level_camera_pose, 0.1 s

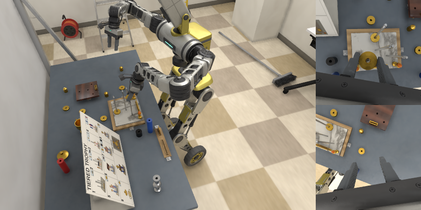R -307 813 1259, -19 96 -22, -76 0 65, 50. L -195 924 937, -43 90 -1, -2 0 100, 40. Base. Camera 1106, -3 73 68, 100 4 0
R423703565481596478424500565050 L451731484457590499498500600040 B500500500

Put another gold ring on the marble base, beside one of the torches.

L451732484457590499498500600001
